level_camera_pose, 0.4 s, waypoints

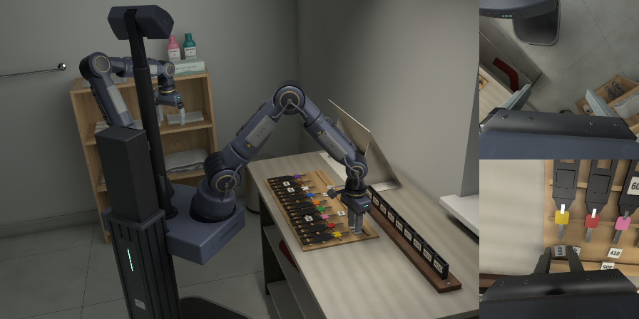R 321 912 1350, 0 100 0, -37 0 93, 31. L -346 683 1899, 0 100 0, -84 0 54, 110. Base. Camera 955, -3 43 90, 100 8 0
R580728587500600500463500593031 L414671725500600500416500554110 B500500500

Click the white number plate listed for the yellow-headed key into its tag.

R584731585500600500464500593031 L413671725500600500416500554110
